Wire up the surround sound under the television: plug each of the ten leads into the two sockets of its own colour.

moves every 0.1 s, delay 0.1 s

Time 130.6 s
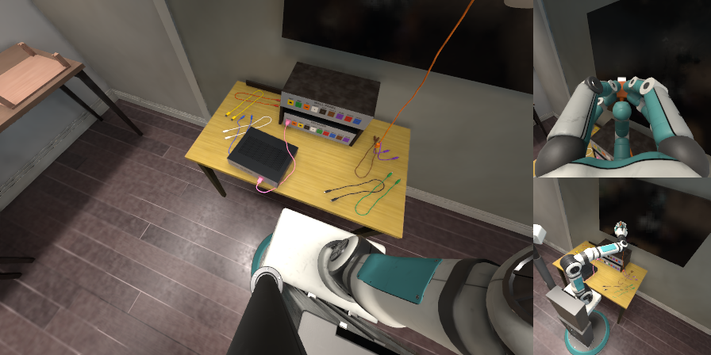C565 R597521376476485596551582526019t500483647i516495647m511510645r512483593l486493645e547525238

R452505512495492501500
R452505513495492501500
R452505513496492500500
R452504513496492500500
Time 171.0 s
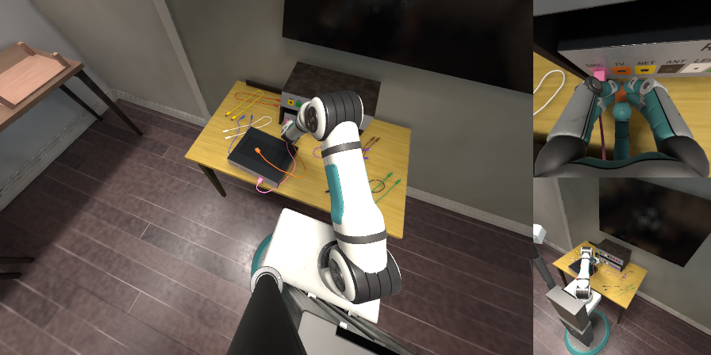C565 R537704424517568572527567431019t500482647i516495647m510509643r512483593l484492646e538576324

hold
hold
hold
hold
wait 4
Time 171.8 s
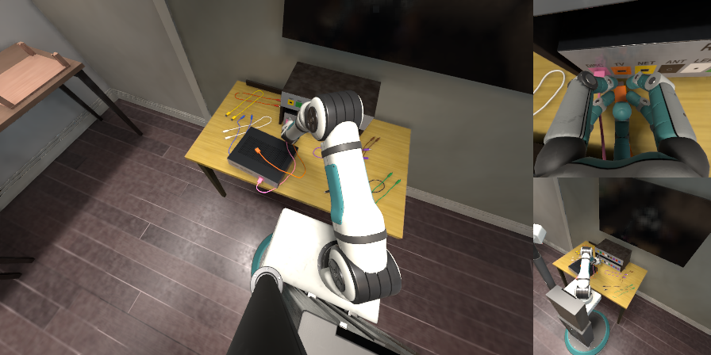C565 R537704424517568572527567431023t500475647i523492647m510509643r512483593l484492646e538576324

hold
hold
hold
hold
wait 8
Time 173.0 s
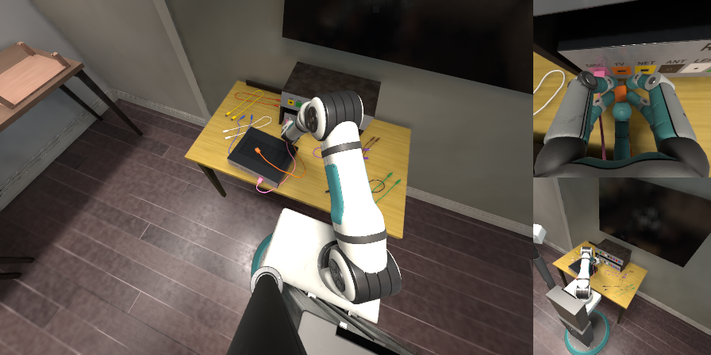C565 R537704424517568572527567431023t500475647i523492647m510509643r512483593l484492646e538576324

hold
hold
hold
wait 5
R501498502500503497500
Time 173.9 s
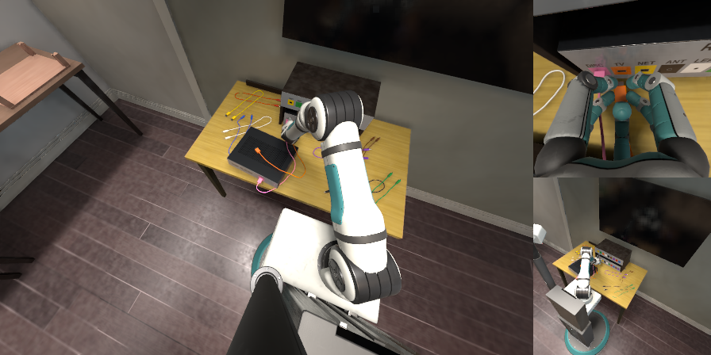C565 R537704424517568572527567431023t500475647i523492647m510509643r512483593l484492646e538576324

R502498505500507495500
R502499506500508494500
R502500506500508494500
R502499505
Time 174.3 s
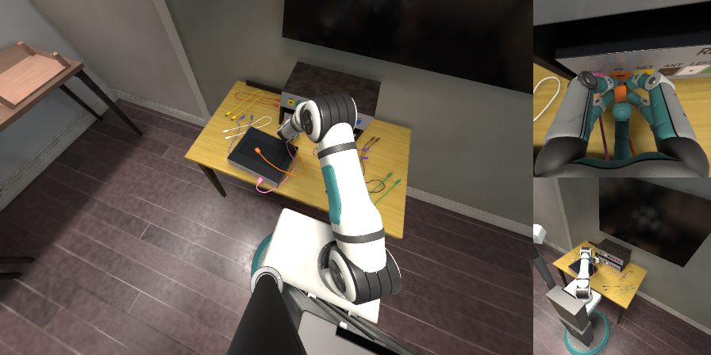C565 R538704427529566569525565428023t500475647i523492647m510509643r512483593l484492646e534581325

R502499503
R503498503500500500500
R503498504
hold
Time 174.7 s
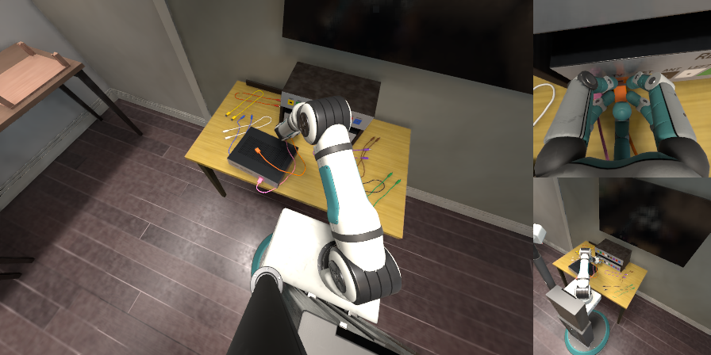C565 R539704429532566568524564427023t500476646i523492647m510509643r512483593l484493646e534582326

hold
hold
R501499501l515505491
Rt500500501
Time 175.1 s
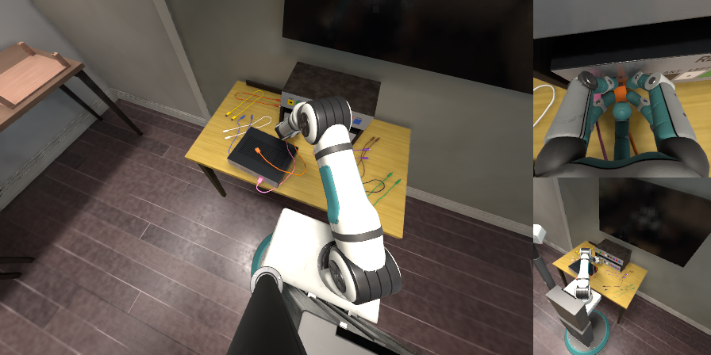C565 R539704429531566568524564427023t500477646i523492647m510509643r512483593l483494646e534582326

Rt500500501m488492493
Rt500500499
hold
hold
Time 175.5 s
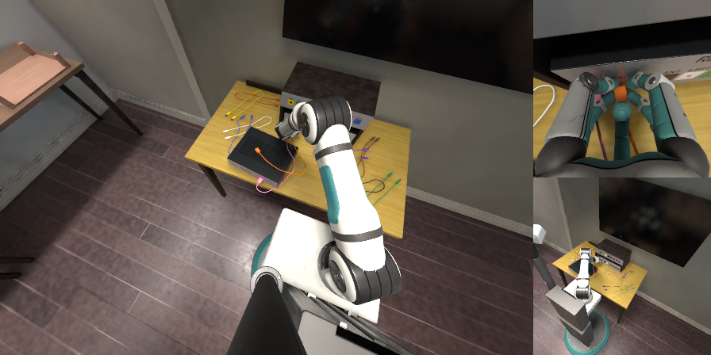C565 R539704429531566568524564427023t500477646i523492647m511509644r512483593l484494646e534582326

Rt500499501
hold
Rt500499502
Rt500498502
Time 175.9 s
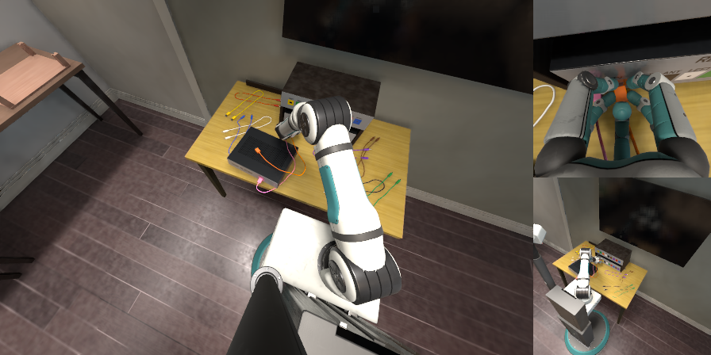C565 R539704429531566568524564427023t500477646i523492647m511510644r512483593l484494646e534582326

hold
Rt500496501
hold
hold
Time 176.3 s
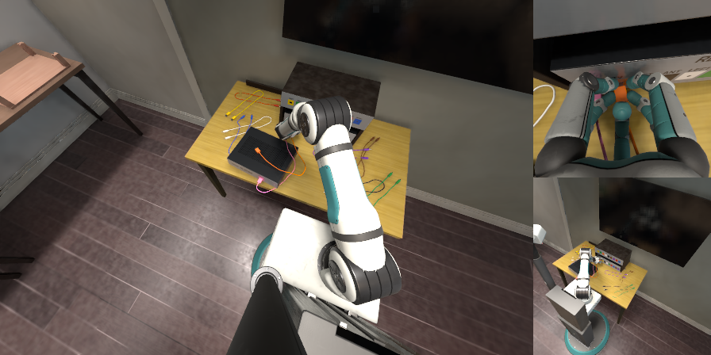C565 R539704429531566568524564427023t500477646i523492647m511510644r512483593l484494646e534582326

hold
hold
hold
hold
hold
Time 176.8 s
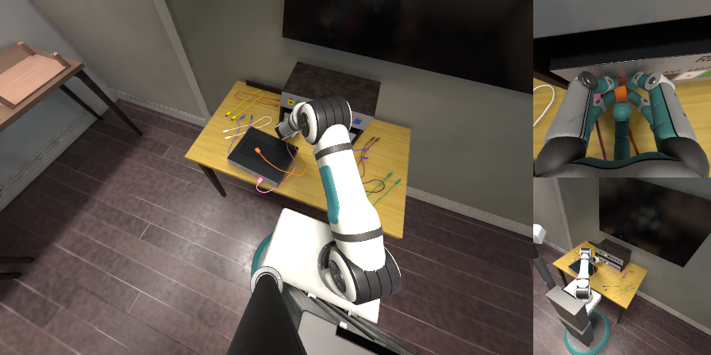C565 R539704429531566568524564427023t500477646i523492647m511510644r512483593l484494646e534582326

hold
hold
hold
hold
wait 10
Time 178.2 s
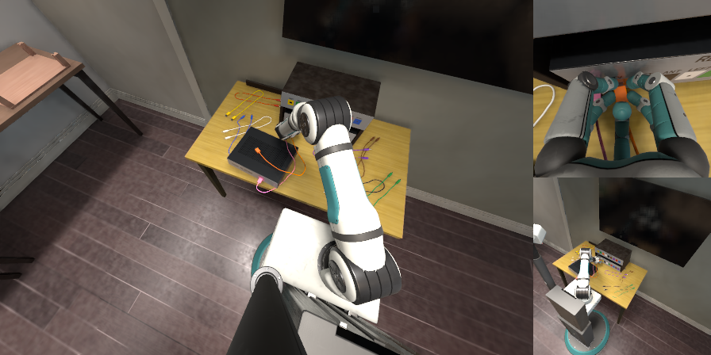C565 R539704429531566568524564427023t500477646i523492647m510510644r512483593l484493646e534582326

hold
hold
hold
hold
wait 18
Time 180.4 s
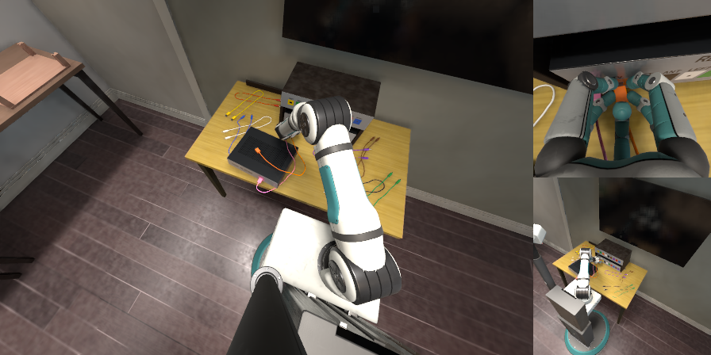C565 R539704429531566568524564427023t500477646i523492647m510510645r512483593l485493646e534582326

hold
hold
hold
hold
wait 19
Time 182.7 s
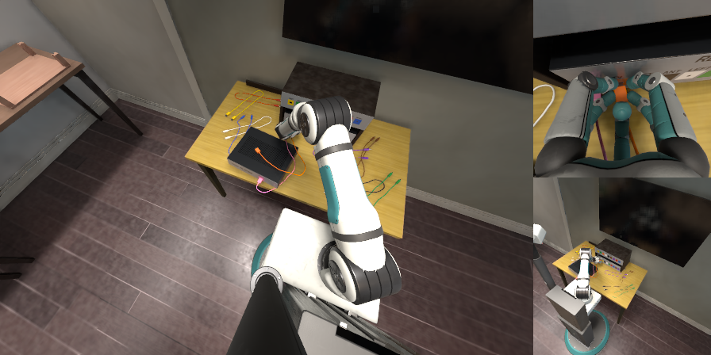C565 R539704429531566568524564427023t500477646i523492647m510510645r512483593l485493646e534582326

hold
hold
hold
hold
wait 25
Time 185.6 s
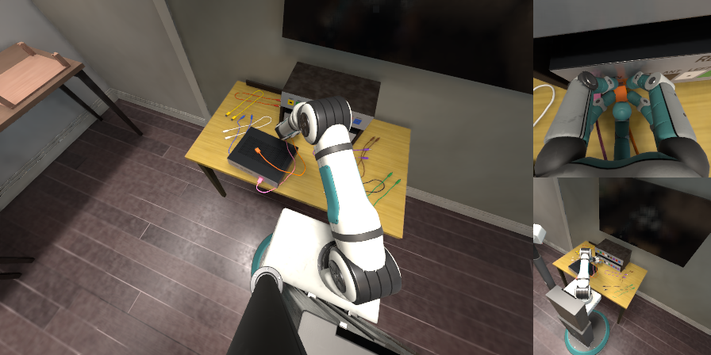C565 R539704429531566568524564427023t500477646i523492647m510510645r512483593l485493646e534582326

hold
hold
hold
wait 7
Rt500503501i496502500
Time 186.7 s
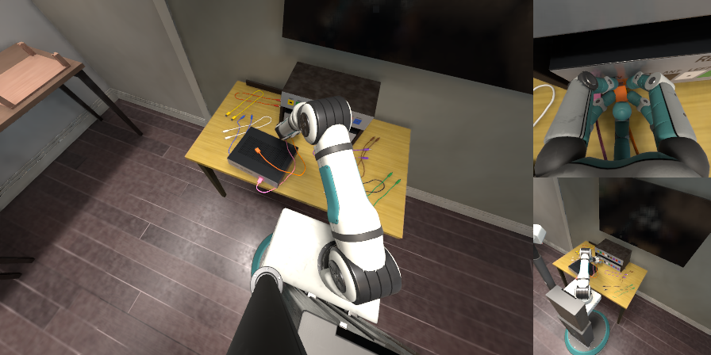C565 R539704429531566568524564427023t500477646i523492647m510510645r512483593l485493646e534582326

Rt500512501i492503500
hold
Rt500509499
hold
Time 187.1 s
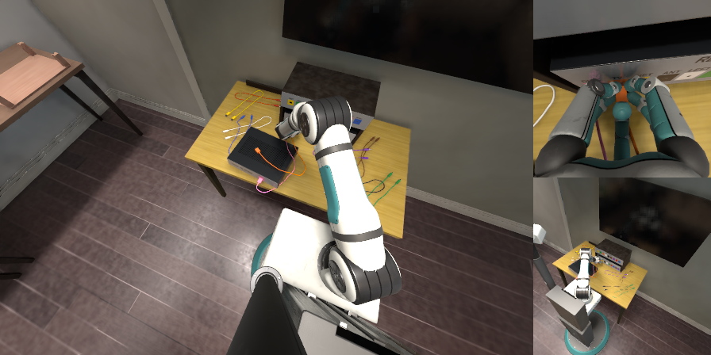C565 R539704429531566568524564427016t500487647i516495647m510511645r512483593l485493646e534582326

Rt500501500
hold
hold
hold
hold
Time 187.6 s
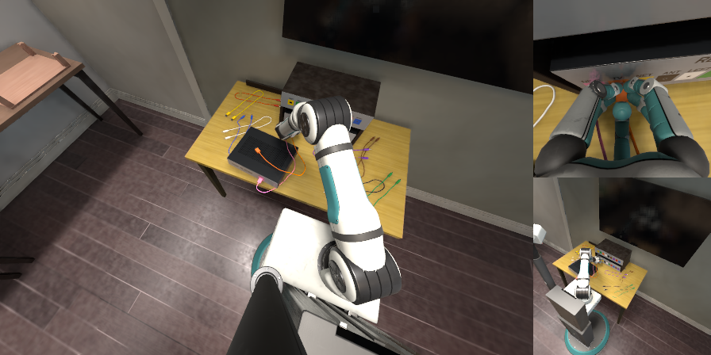C565 R539704430531566568524564427016t500488647i516495647m510511645r512483593l485493646e534582326

hold
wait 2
R501499501502501499500
R501499502503501498500
R500500503503500496500
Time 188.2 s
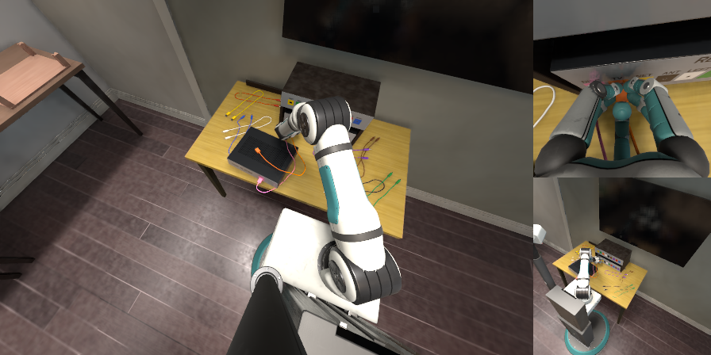C565 R539704430533564570525565428016t500488647i516495647m510511645r512483593l484494646e534582326

R500500503502500494500
R502500501504500500500
R503501500506501507500l510507494
R503500500504501504500m488489491l510508494
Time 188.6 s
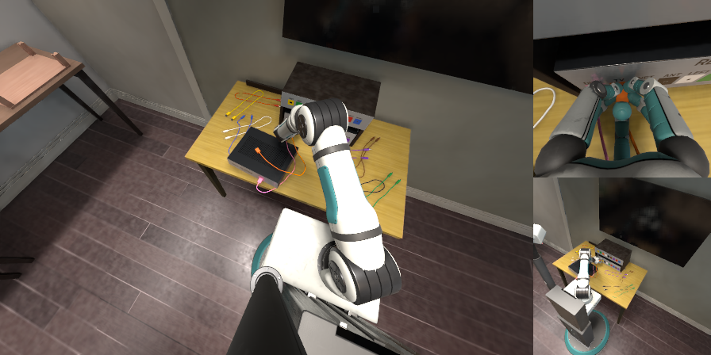C565 R539704430532560573524569432016t500488647i516495647m510511645r512483593l486493645e534583327

R501500500500500498500
R501500500499500497500
Rm489488491
R502500500500500499500
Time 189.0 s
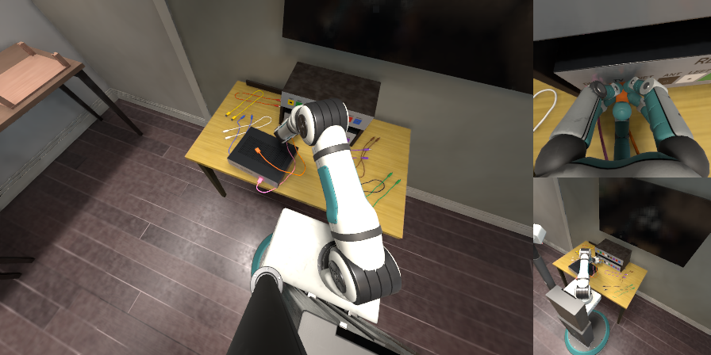C565 R539704430533560573526569432016t500488647i516495647m510511645r512483593l486493645e533584327

hold
hold
hold
hold
hold
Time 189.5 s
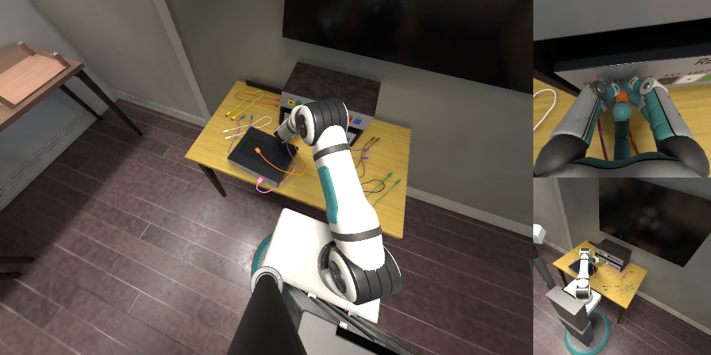C565 R539704430533560573526569432016t500488647i516495647m511510645r512483593l485493645e533584327

hold
hold
hold
hold
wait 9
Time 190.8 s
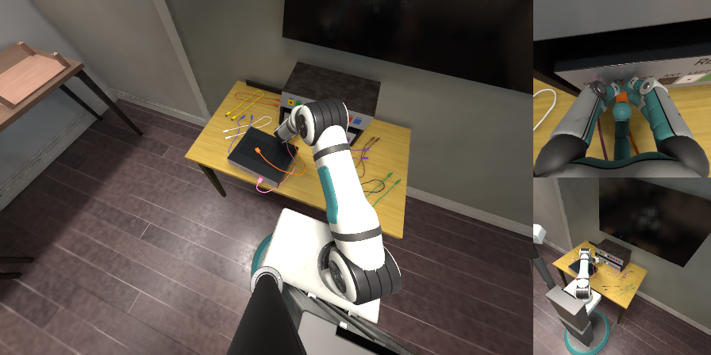C565 R539704430533560573526569432016t500488647i516495647m511510645r512483593l485493645e533584327

hold
hold
hold
hold
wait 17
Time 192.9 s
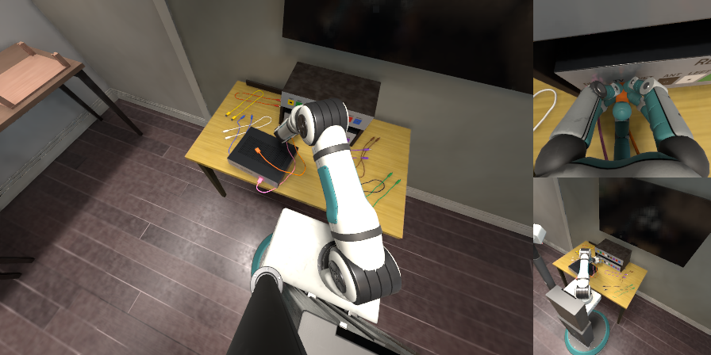C565 R539704431533560573526569432016t500488647i516495647m511510645r512483593l485493645e533584327

hold
hold
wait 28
Rt500492499i504499500m505506500l494498500
Rl492498500
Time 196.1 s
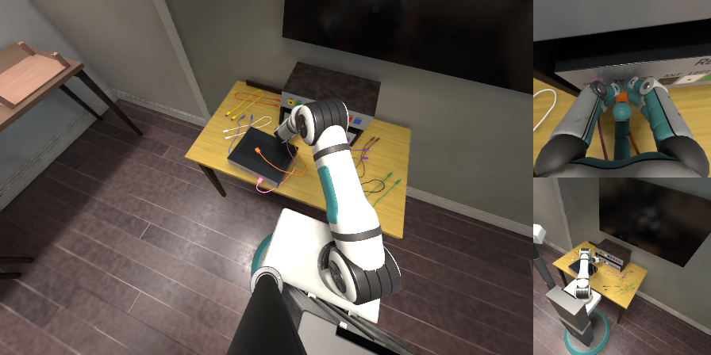C565 R539704431533560573526569432017t500487647i516495647m512510645r512483593l485493645e533584327

Rm505507500l492498500
Rt500492501m504507500l490498501
R500500500t500491501m501502500l488498503
Rt500490502i501499501m499499500l487499505
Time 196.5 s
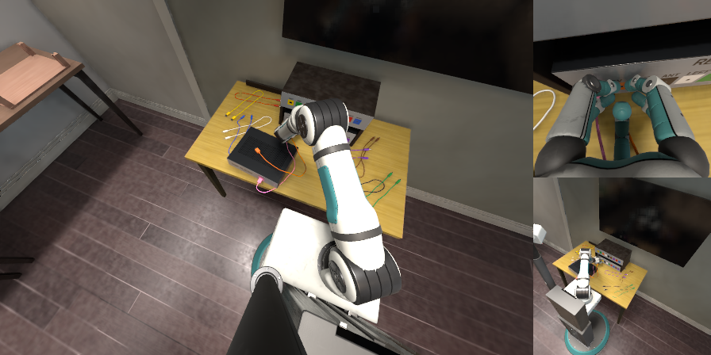C565 R540704431534560573526569432027t500482645i519494646m517518645r512483593l482490642e533584327

Rm498497500l491503505
Rt500492504i501499500l495507503
Rt500494505l498510502
Rt500496506l500512501
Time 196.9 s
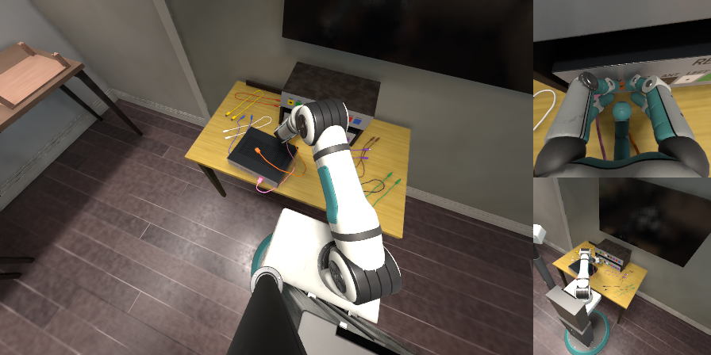C565 R539704431534559573526569432025t500480644i519494647m515515645r512483593l481491645e533584327

Rt500498506l500512501
Rt500496506l498508502
Rt500494504l498498502
R502500500499500500500t500490502l500492500
